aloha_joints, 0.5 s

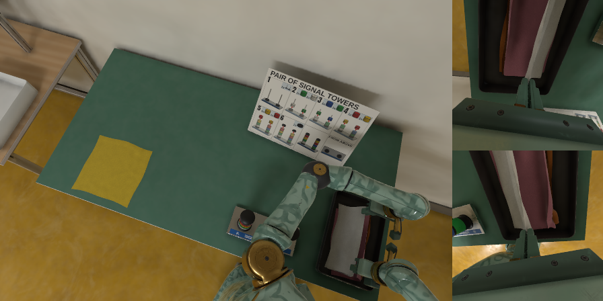R joints 117 6 -107 102 132 -73 65, 382 67 919, -15 16 -98, 68 -70 -22, 2. L joints 94 32 -81 86 139 -139 -30, 531 206 917, -17 17 -97, -67 70 24, 2. Torso joints 252. Base. Camera 2 281 2005, 16 32 -94, 89 -45 0
[1.647, 0.561, -1.415, 1.499, 2.419, -2.422, -0.515, 0.02, 2.047, 0.096, -1.875, 1.788, 2.306, -1.275, 1.132, 0.02, 0.252, 0.000, 0.000, 0.000]

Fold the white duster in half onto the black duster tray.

[1.609, 0.437, -1.425, 1.327, 2.403, -2.480, -0.531, 0.04, 1.948, 0.174, -1.879, 1.759, 2.287, -1.259, 1.019, 0.03, 0.251, 0.000, 0.000, 0.000]
